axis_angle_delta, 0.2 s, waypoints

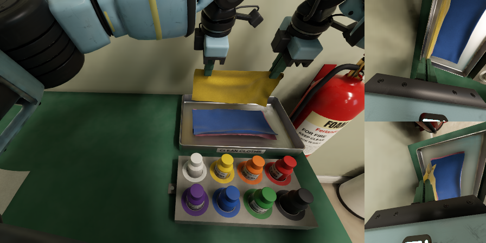R 657 -170 162, 25 4 -97, -96 -14 -25, 2. L 635 12 164, 26 4 -96, -96 -13 -26, 2. Base. Head 10 48. Camera 224 14 398, 66 12 -74, 17 -98 0

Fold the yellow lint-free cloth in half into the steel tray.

right position: -0.5 -0.1 -2.0; rotation: -0.59 -0.51 -0.62 0.1; gripper: 0.4
left position: -0.5 -0.1 -2.0; gripper: 0.0
base: 0.0 0.0 0.0
head: -0.1 0.0
